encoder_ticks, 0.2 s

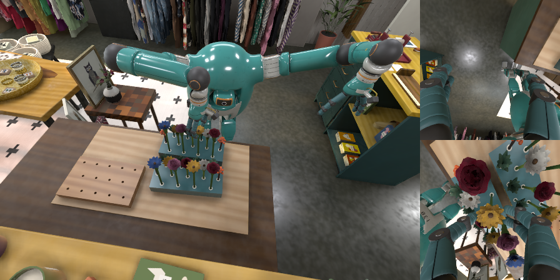R joints 138 71 -91 111 -58 89 -77, 413 -150 233, 0 0 -100, 81 -59 0, 46, tips 0 -32 146, 12 31 147, -12 31 147. L joints 136 94 -84 91 -66 115 -60, 426 395 324, 0 0 -100, 0 -100 0, 126, tips 0 75 145, 12 -74 147, -12 -74 147. Torso joints 433. Base. Camera 924 -177 823, -61 9 -79, 9 100 5
3623,2852,1008,3316,1384,3061,1174,46,0,-32,146,12,31,147,-12,31,147,3597,3121,1088,3085,1299,3356,1368,126,0,75,145,12,-74,147,-12,-74,147,433,0,0,2048

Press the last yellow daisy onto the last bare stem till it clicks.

3623,2853,1008,3318,1383,3060,1175,27,0,-27,146,12,27,147,-12,28,147,3597,3121,1088,3085,1299,3356,1368,126,0,75,145,12,-74,147,-12,-74,147,433,0,0,2048
